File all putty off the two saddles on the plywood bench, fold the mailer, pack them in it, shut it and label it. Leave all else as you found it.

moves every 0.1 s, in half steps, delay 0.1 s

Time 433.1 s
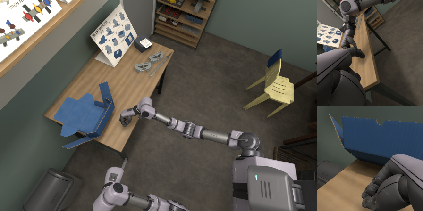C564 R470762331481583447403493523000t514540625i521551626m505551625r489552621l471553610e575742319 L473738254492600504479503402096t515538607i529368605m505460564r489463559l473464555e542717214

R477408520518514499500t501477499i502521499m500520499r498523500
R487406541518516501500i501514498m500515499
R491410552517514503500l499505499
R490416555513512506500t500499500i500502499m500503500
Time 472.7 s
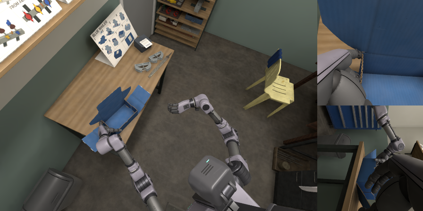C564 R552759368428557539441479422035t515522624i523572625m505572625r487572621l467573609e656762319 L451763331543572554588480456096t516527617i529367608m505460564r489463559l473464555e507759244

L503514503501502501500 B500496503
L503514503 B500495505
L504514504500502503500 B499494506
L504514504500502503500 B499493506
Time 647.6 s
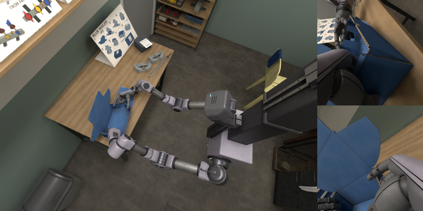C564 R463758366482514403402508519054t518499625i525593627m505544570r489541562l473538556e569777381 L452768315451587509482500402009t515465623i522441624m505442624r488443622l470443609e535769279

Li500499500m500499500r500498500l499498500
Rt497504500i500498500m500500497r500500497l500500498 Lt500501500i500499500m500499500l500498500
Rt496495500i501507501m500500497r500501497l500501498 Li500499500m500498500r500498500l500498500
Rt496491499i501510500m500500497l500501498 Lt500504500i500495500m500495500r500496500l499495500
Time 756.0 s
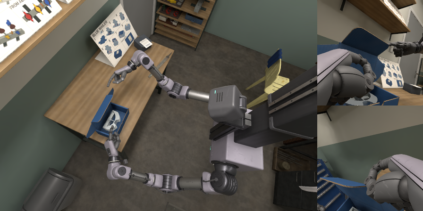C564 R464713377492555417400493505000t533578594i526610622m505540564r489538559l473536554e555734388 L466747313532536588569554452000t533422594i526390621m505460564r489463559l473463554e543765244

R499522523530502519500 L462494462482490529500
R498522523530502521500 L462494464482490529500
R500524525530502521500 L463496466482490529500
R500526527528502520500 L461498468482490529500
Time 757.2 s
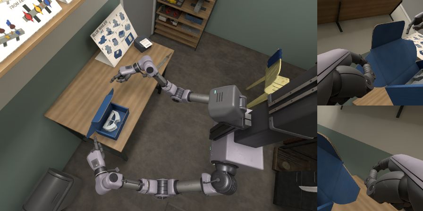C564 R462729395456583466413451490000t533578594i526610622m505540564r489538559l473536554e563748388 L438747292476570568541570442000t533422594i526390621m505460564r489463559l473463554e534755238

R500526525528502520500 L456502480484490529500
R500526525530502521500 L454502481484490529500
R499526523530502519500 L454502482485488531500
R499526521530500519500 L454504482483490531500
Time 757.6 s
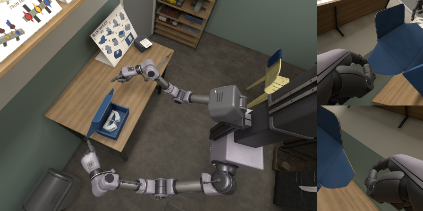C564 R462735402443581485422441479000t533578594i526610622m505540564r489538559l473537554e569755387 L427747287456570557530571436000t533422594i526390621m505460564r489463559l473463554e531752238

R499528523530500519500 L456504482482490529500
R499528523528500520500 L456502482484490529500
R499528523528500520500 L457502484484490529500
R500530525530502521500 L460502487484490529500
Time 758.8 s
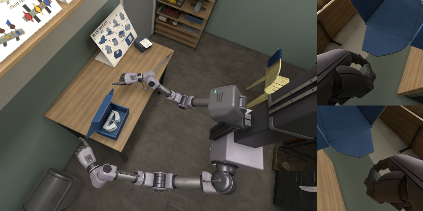C564 R458748407421557521441436451000t533578594i526610622m505540564r489538559l473536554e578766382 L414747290427557536513564425000t533422594i526390621m505460564r489463559l473463554e530750248

R493500479
R498500492
hold
hold
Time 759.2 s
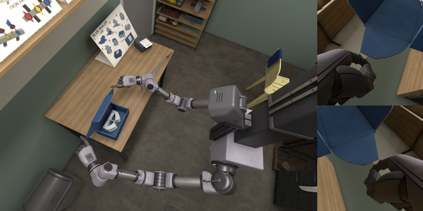C564 R456747402421557521441436451000t533578594i526610622m505540564r489538559l473537554e576766377 L415747291427557536513564425000t533422594i526390621m505460564r489463559l473463554e530751248

R504500484500496500500 L519500501500498500500
R511500468500494500500 L539500501500494500500
R527504467 L551502500
R539504468i500501499 L554504501
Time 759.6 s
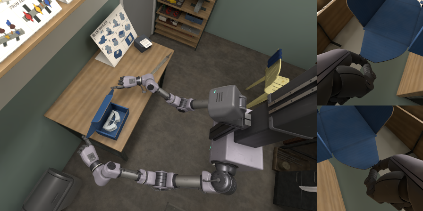C564 R457747399420557519442436450000t533578594i526609622m505540564r489538559l473537554e577767376 L418747291426557535515564425000t533422594i526391622m505460564r489463559l473463554e534755248

R538506464500496498500i500502499 L553506505500502500500
R532506461500492498500i500504498 L550506510498506500500
R518504467502484500500i501506498 L538504513498516500500i500496498
R505502472502474500500i501506498 L525502517500524500500
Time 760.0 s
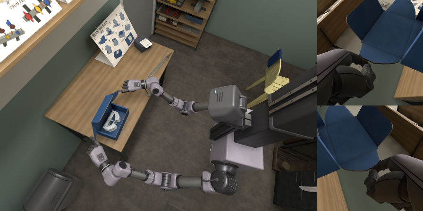C564 R465748392420557516443435449000t533578594i526606623m505540564r489538559l473537554e583772372 L430748292426557536514565425000t533422594i526391622m505460564r489463559l473463554e542764247

R495500479502466500500i501506498 L513500517500532500500
R489498482500464500500 L507498519500536500500i500498499
R488496484500464500500 L501496520500538500500
R486494485500464498500 L499494521500538500500
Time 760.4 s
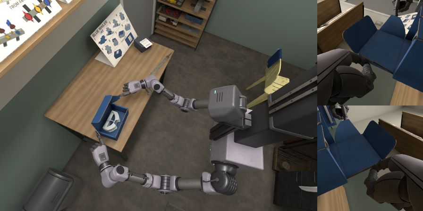C564 R465748387418557499456436437000t533578594i527611621m505540564r489538559l473537554e582770380 L434748296436557551497565424000t533422594i527389621m505460564r489463559l473463554e538760243

R483494480500464498500 L498494527500536500500
R481494472498466500500 L500494535500534500500
R479496464498476500500i500502499 L504494542500526500500i500498499
R481496464500486500500 L509496543500516500500
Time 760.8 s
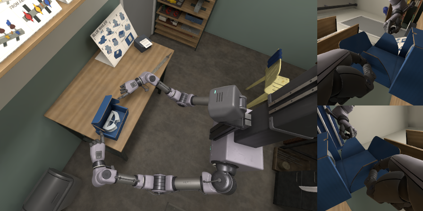C564 R461747381421557477474436428000t533578594i527611621m505540564r489538559l473536554e575762386 L435747303451557566477565427000t533422594i526391621m505460564r489463559l473463554e528748245

R489498474 L507500527i500498500
L502500510
Ri500501499 Li500498500
hold
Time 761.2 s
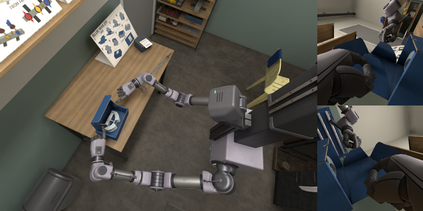C564 R459747375423557472479436427000t533578594i527611621m505540564r489538559l473536554e571759383 L436747309456557570471565429000t533422594i526390622m505460564r489463559l473463554e526745248

R499500504 L499502496
R506500525i500500501 L492500477i500497499
R515500546i500500501 L485500454i500497499
R518500555i500499500 L482498445i500499499
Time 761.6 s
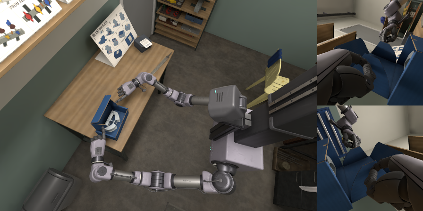C564 R459747378423557472479435427000t533578594i527612620m505540564r489538559l473536554e572759385 L435747307456557570472565429000t533422594i527388621m505460564r489463559l473463554e526744247

R519498553500498500500 L484498444
R522496554i500499500 L486496444
R519496553 L487496446i500501501
R519496553 L487496446i500502501
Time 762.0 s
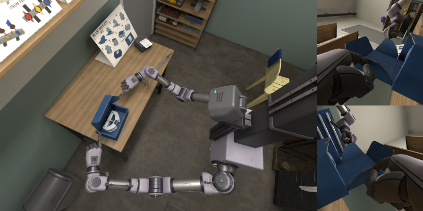C564 R464746390423557472479436426000t533578594i527611621m505540564r489538559l473536554e576757395 L432746294456557570471565429000t533422594i527388620m505460564r489463559l473463554e523739240

R519496551 L487496446
R512498530 L492498469
R504500509 L498500490
hold
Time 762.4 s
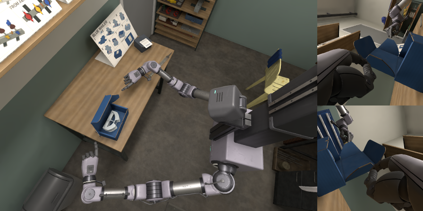C564 R467745400423557472479435426000t533578594i526610621m505540564r489538559l473536554e579754402 L429746284456557570472565429000t533422594i526390621m505460564r489463559l473463554e521732236

hold
Lt500502502
Lt499515515i500501501m500502511
Lt494544530i500503502m500490540r500499502l500500501
Lt489568529i499506504m500459557r500498504l500500503
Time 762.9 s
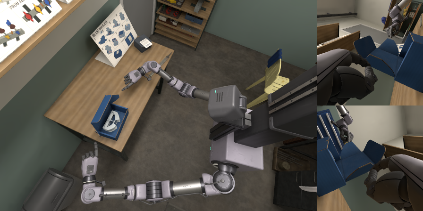C564 R468745400423557472479436426000t533578594i526610621m505540564r489538559l473536554e579754402 L429746284456557569472565429000t532430603i526390622m505462571r489463559l473463554e521732236

Lt487565515i500504502m500435545r500498506l500500504
Lt488543501m500445520l500499504
Lt492526496r500499503
Lt496515496m500490499
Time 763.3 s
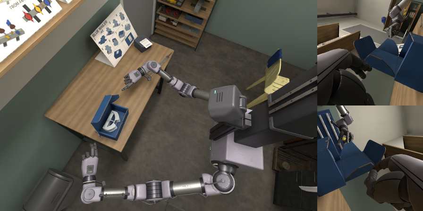C564 R468746400423557472479436426000t533578594i526610621m505540564r489538559l473536554e579754402 L429746284456557570472565429087t518501626i526397625m505400626r489461565l473463559e521732236

Lm500496500
Lt499503499
Rt500499502
Rt499487515i500499501m500498510
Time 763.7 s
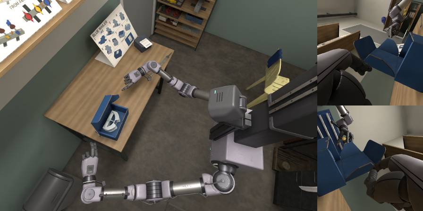C564 R468746400423557472479436426000t533578594i526610621m505540564r489538559l473536554e579754402 L429746284456557570472565429096t515512623i526398625m505394625r489460566l473462559e521732236

Rt495461529i500497503m500507538r500501502l500500501
Rt489434529i500496503m500536556r500501504l500500502
Rt486433516m500559547r500502506l500501504
Rt487446501m500553523l500501504
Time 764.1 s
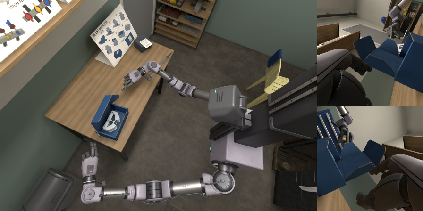C564 R468746400423557472479436426039t526529626i526607624m505558614r489538562l473536556e579754402 L429746284456557570472565429096t515512623i526398625m505394625r489460566l473462559e521732236

Rt492470495m500532503r500501503
Rm500516500
hold
hold
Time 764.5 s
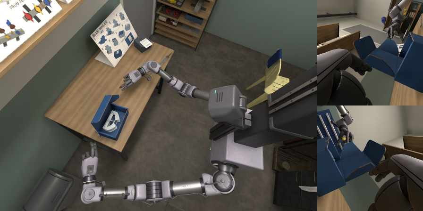C564 R468746400423557472479436426096t515488623i526606624m505605625r489540565l473537559e579754402 L429746284456557569472565429096t515512623i526398625m505394625r489460566l473462559e521732236

R496498499487504491500t500507502i500498501m500496500 L499498502504498484500t500494501i500501500m500502500
R491496498475508482500t500511502i499494502m500492500 L495496505509494471500t500490501i500504500m500506500
R487494497470508479500t500513501i499491501m500490500 L491494506510492467500t500488501i499506500m500509500
R489494499470506479500t500512500i499490500m500490500 L493494506511492468500t500489500i499506499m500510500
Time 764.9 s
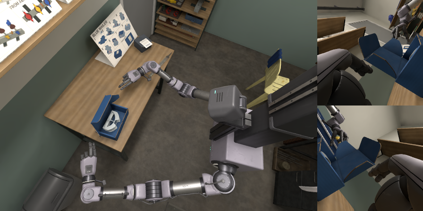C564 R466745399427560467470429436090t515496625i526602626m505600625r489540566l473537559e578754401 L429745285462560571483571431088t515504624i525403627m505398625r489460566l473462559e520731236

R489494499468506479500t500509499i499491499m500489500 L493496506513492468500t500489500m500510500
R489496499468508479500t500504500i499491500m500489500 L495498505512492466500t500494500i500505499m500510500
R489496499470508479500t500504500i500495500m500495500 L493496506511492468500t500495500i499507499m500506500
R489496499470508479500i500495500m500496500 L493496506511492468500i500503500m500505500
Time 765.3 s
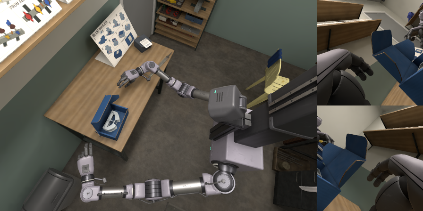C564 R464744398436562456455422456067t515506624i524589626m505587625r489540566l473537559e576753400 L428744286474561574506578438067t515493624i524410626m505411625r489460566l473462559e519729237

R489496499470508481500t500501500i500501500m500499500 L493496506511494468500i500504500m500504500
R489496497470508481500t500510500i500496500m500494499l500500499 L493496506510494467500t500492500i500503500m500504499r500500499
R489498497470508479500t500501500i500498500m500499500l500500501 L493496504510492467500t500499500i500501500m500501500r500499500
R489498499470508479500t500505500i500497500m500497500l500501500 L493498506511492468500t500501500i500501500m500501500
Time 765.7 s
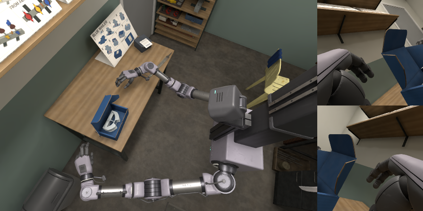C564 R462743397443560445441423477057t515512625i524586626m505583625r489540566l473537559e575752399 L427743288485560578529578445057t515488624i524415625m505416625r489460566l473462559e518727238

R491498498470508479500t500496500m500502500l500500501 L496498507513492468500r500500501
R491496498470508479500 L493496506512492466500
R491496498470508479500m500502500 L493498506510492467500
R489498499470508481500 L493496506511492468500
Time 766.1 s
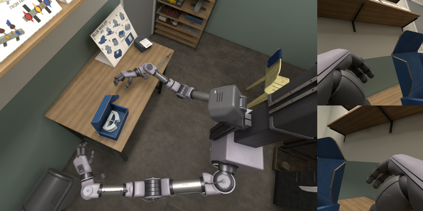C564 R460742397449555434428431499059t515510625i524584626m505584625r489540566l473538560e573753398 L426742289495556583552572455059t515490624i524416625m505416625r489460566l473462559e519728239

R489498499470508481500 L495500505511492468500
R491498498470506479500 L495498505511492468500
R491498496472506478500 L495498505511492468500
R489498497470508479500 L493498506511492468500
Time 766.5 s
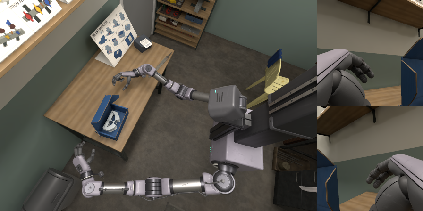C564 R458742396453547425418446517060t515509625i524584626m505584625r489540566l473537560e572753396 L425742291503549587571560464059t515490624i524416625m505416625r489460567l473462559e520731240

R491498496470508481500 L493498506511492468500
R491500498470508481500 L495500505513492468500
R491498498470508479500 L495500505513492468500
R491498498472508478500 L496498507511494468500
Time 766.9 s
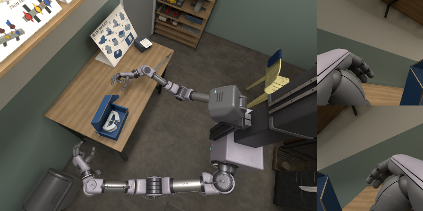C564 R456741395455535418412465533060t515509625i524584626m505584625r489540566l473537560e571753394 L424741292509539592586543473059t515490624i524416625m505416625r489460567l473462559e521734241

R491498496470508479500 L496496507511494468500
R491498496470508479500 L495498505510492467500
R491500496470506479500 L497500505510492467500
R491500496472506480500 L496500507512492466500
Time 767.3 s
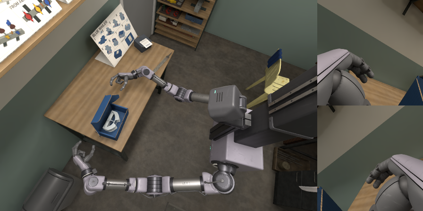C564 R454740394455523414411489543060t515509625i524584626m505584625r489540566l473537560e570754392 L423740294513528595596522481059t515490624i524416625m505416625r489460567l473462559e522736242

R495500497485504487500 L496498507511492468500
R498498499495502497500 L495498505509492471500
L499500502506496482500
R500500500500500500500 L500500502
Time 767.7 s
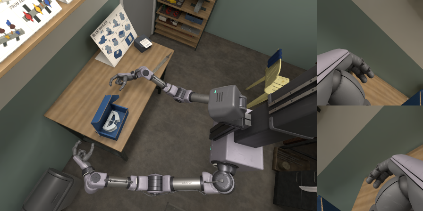C564 R453740394455518413411500546060t515509625i524584626m505584625r489540566l473537560e569753390 L422740295512518598599501487059t515490624i524416625m505416625r489460567l473462559e523738244

R500500500
L500500500500500500500
L500500500
R500500498 L501500504
R493500481 L505500519
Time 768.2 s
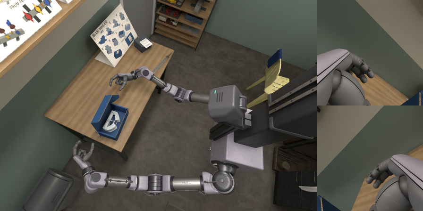C564 R453740394455518413411500546060t515509625i524584626m505584625r489540566l473537560e569753390 L422740295513517598599500487059t515490624i524416625m505416625r489460567l473462559e523738244

R488500462 L511500536
R487500454 L515500546
R484500452 L516500548
R484500452 L513500546
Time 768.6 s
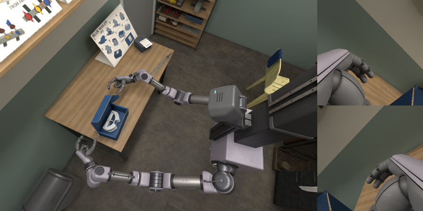C564 R451740385455518413411500546060t515509625i524584626m505584625r489540566l473537560e567755385 L425740303513518598599500487059t515490624i524416625m505416625r489460567l473462559e524742248

R484500452 L513498546
R485500454 L515500546
R487500454 L516500548
R486500452t499500500 L514500548
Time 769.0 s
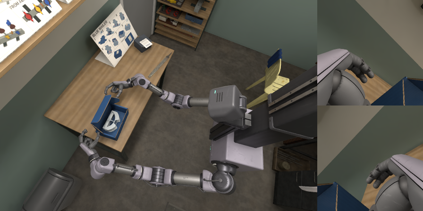C564 R447740375455518412411500546060t515509625i524584626m505584625r489540566l473537560e565755378 L428739313513518598599500487059t515490624i524416625m505416625r489460567l473462559e527745254

R485500454 L513502546
R484500452 L514500548
R487500456 L513500544t500501500
R491500471 L509500529
